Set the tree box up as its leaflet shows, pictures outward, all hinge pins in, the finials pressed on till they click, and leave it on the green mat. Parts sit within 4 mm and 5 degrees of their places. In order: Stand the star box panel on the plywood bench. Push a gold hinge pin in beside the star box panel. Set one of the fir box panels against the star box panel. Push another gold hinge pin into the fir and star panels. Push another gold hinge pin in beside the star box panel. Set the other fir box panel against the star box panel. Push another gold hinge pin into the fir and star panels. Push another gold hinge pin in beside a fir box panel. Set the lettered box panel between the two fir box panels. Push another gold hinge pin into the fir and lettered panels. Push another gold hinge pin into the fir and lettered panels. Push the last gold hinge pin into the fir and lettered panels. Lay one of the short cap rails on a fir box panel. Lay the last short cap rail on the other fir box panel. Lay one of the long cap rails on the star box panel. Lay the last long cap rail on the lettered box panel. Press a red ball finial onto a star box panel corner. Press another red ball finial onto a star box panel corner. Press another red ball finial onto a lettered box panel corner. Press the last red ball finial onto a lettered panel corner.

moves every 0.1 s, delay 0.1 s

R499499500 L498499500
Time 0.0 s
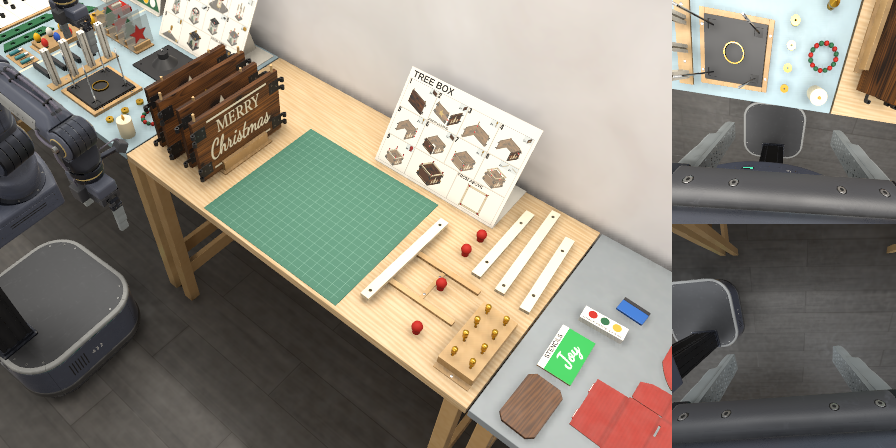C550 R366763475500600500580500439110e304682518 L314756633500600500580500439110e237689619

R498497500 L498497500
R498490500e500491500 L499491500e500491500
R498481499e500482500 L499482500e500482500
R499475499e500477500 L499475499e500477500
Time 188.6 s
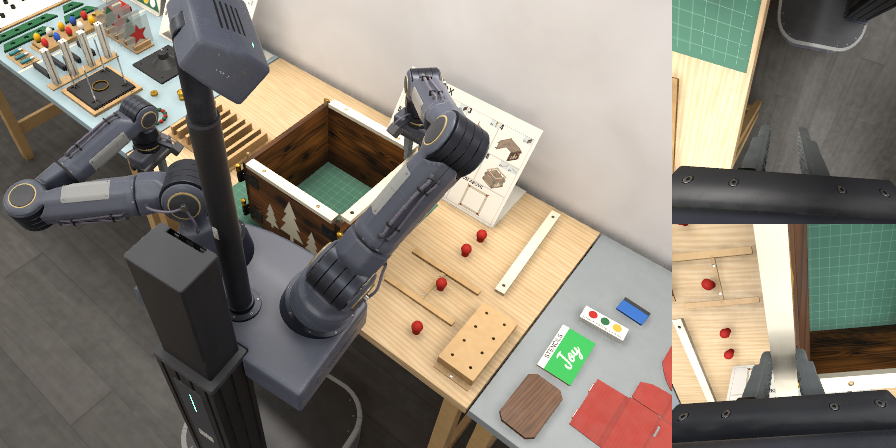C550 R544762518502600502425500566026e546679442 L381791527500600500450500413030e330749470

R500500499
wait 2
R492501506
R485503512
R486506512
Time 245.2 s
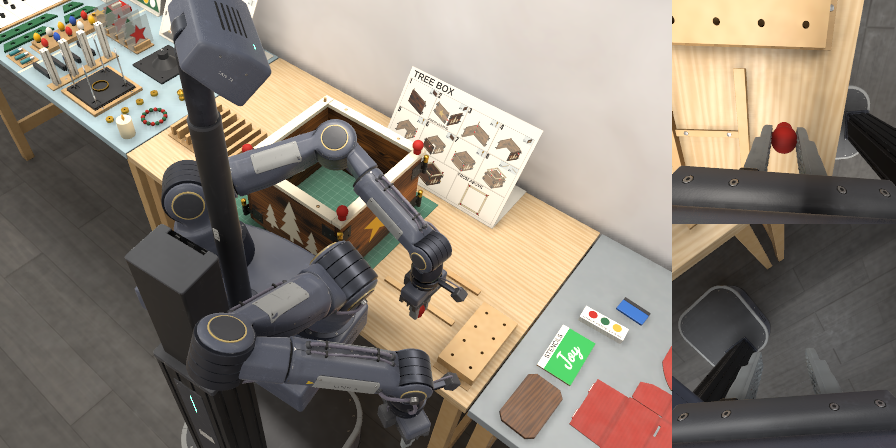C550 R525790361500600500540500408049e450708360 L544808445500600500429500429026e494727500

L494463551e479478539
L493465550e478480535
L494464551e476481532
R499499500 L494463551e475482529
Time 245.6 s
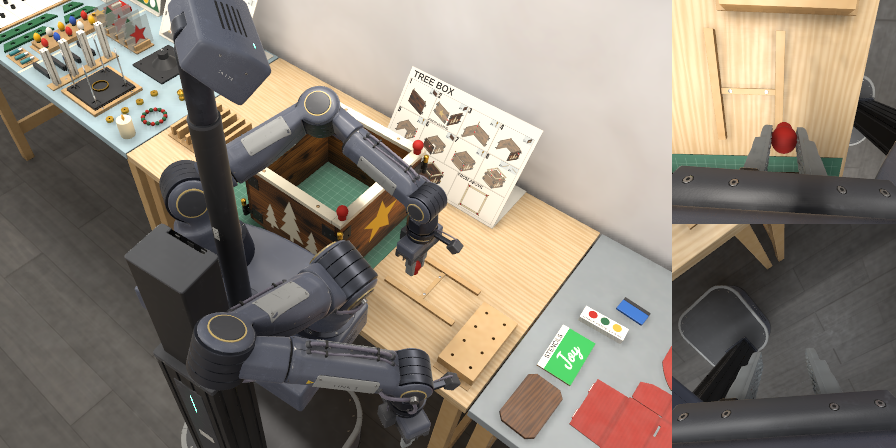C550 R525790361500600500540500408049e450708360 L543795464500600499430499429026e487720513

L493464551e475484527
L493463551501500500500e474484525
L494463550
L494464550
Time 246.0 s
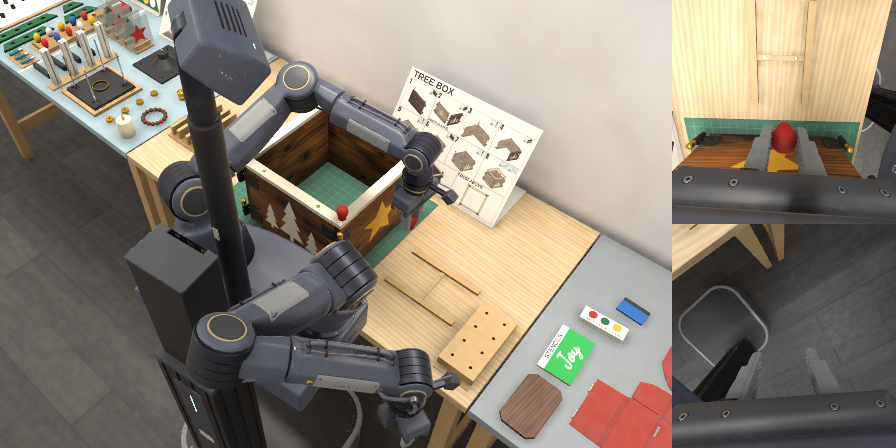C550 R525790361500600500540500408049e450708360 L540777488500600500429500429026e473711527

L493463552
L492465552
L488469552e477493515
L484473553e475495516
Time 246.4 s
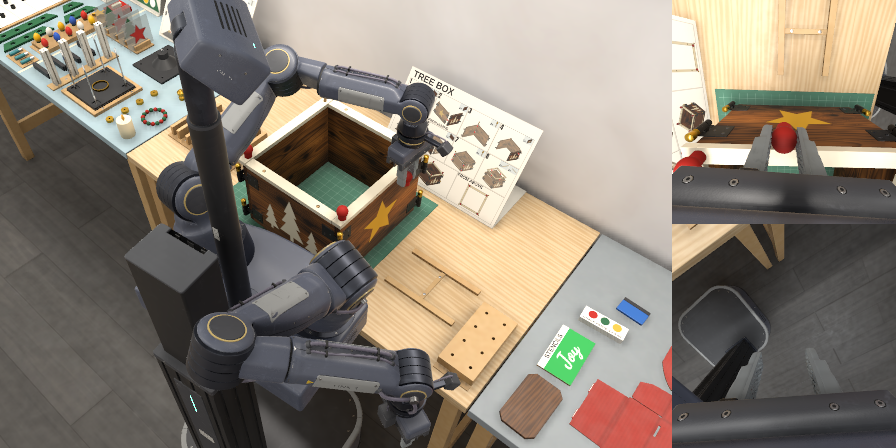C550 R525790361500600500540500408049e451708360 L538764507500600500429500429026e465706532

L478480554e471495518
L473486554e468495518
L467492554e464497519
L464496552e463499518
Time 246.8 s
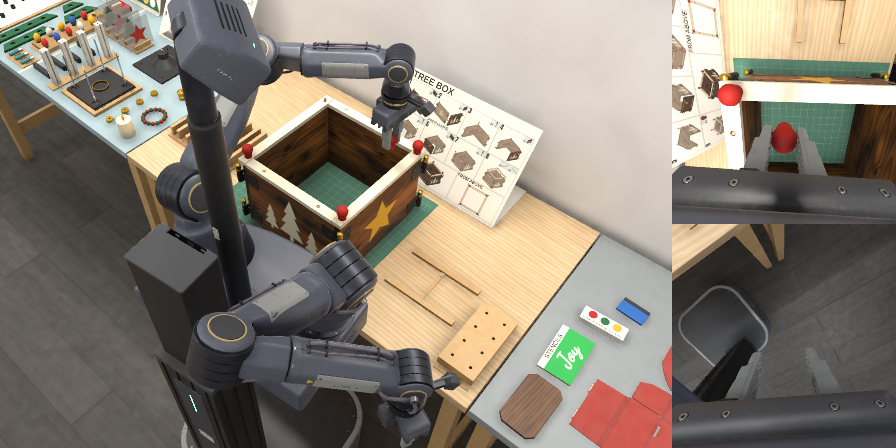C550 R525790361500600500540500408049e451708360 L529756530500600500429500429026e453704540

L464499550
L464500551
L464500551
L463500552e470504510
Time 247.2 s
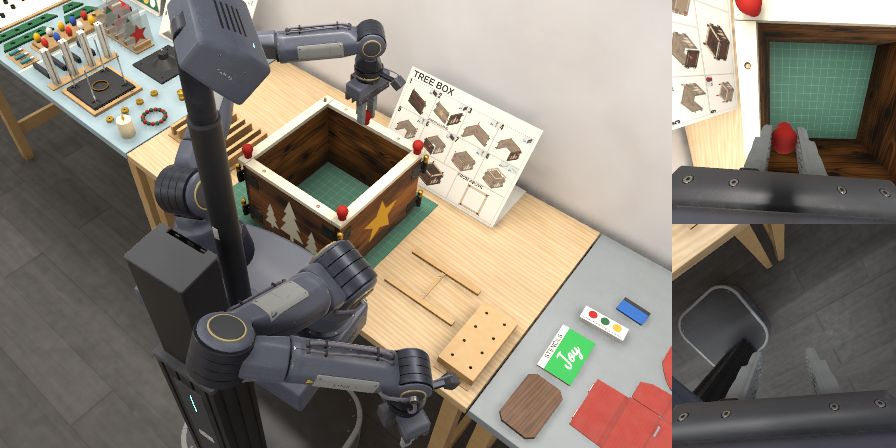C550 R525790361500600500540500408049e451708360 L514756552500600500429500429026e438704547

L463500551e473506509
L465500549e477506507
L467500547
L471504540
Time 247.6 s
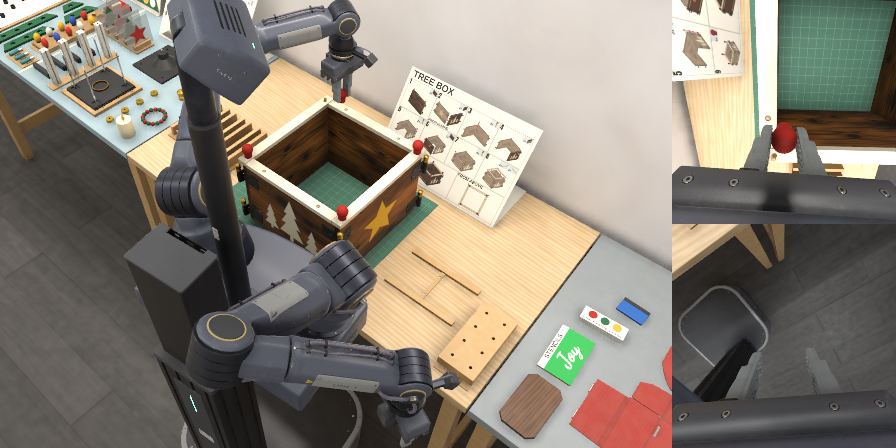C550 R525790361500600500540500408049e450708360 L499756574500600500429500429026e426705551

L481510526
L491514512
L497511503
hold
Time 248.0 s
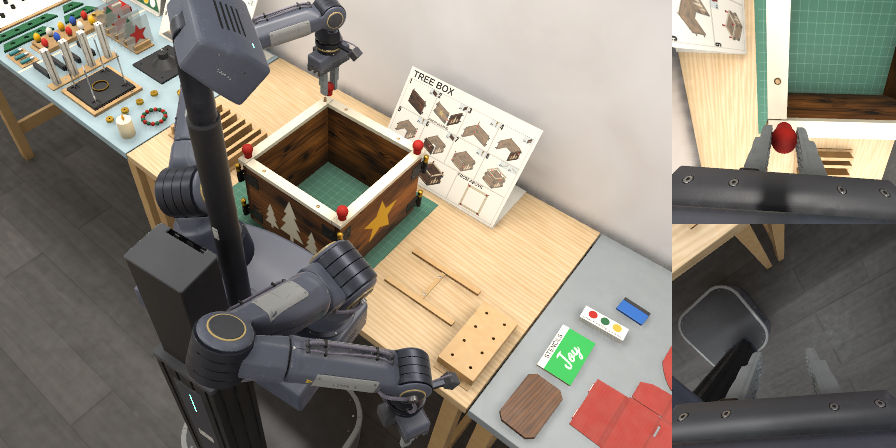C550 R525790361500600500540500408049e450708360 L492761584500600500429500429026e421708553

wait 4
L500499499
hold
hold
L495503503
L491506507
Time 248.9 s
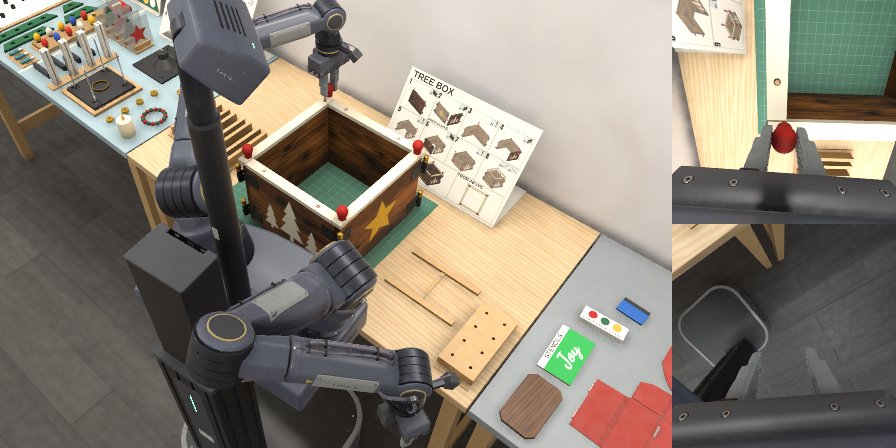C550 R525790361500600500540500408049e450708360 L492761584500600500429500429026e420708553

L492508507
L497507503
L499507500
L500506499
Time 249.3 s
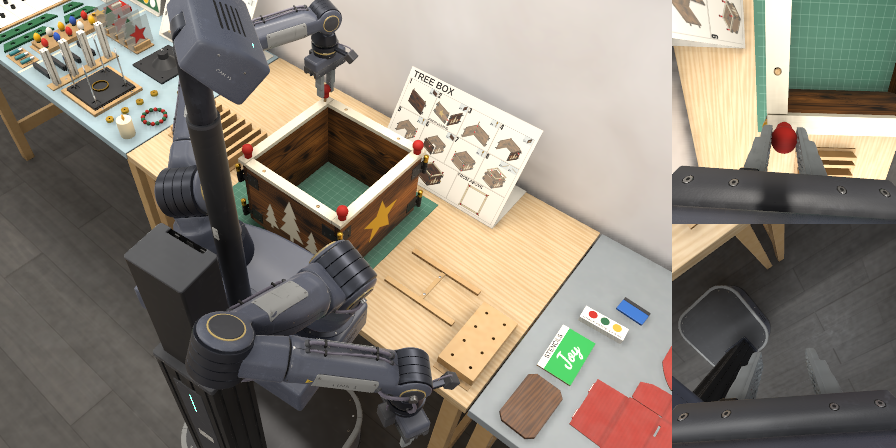C550 R525790361500600500540500408049e450708360 L490764586500600500430500429026e419709553

L500507499e499507503
L500509499
L500510500
L500508500
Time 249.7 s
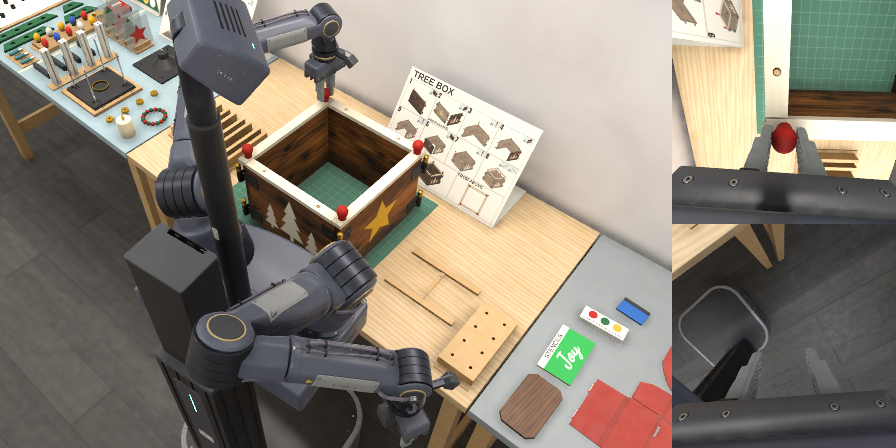C550 R525790361500600500540500408049e450708360 L490767586500600500430500429026e419711554

L500509500
R500500501
hold
hold
L500503499
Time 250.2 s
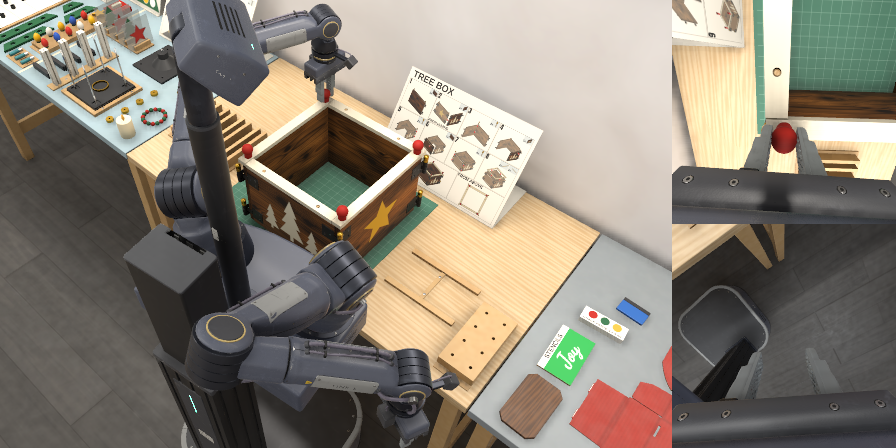C550 R525790361500600500540500408049e450708360 L490767586500600501430501429026e418711554

L500498499
L500497499
hold
hold
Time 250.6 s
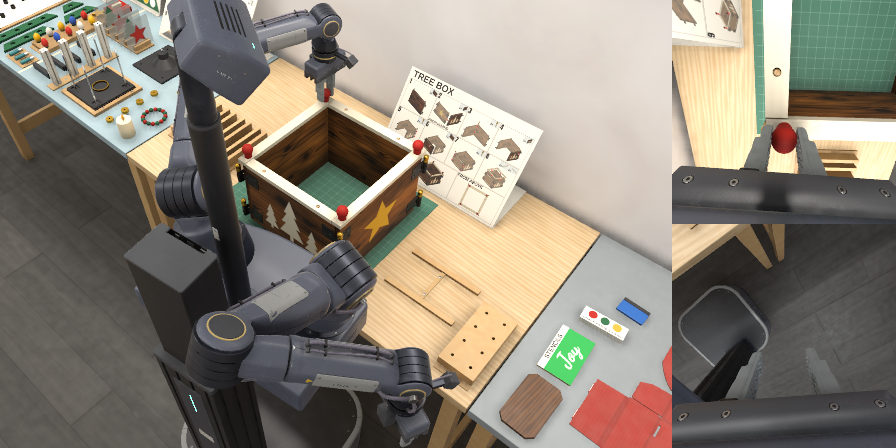C550 R525790361500600500540500408049e450708360 L490767586500600500430500429026e419711554

hold
L500501499
L500502499500500500511
hold
hold
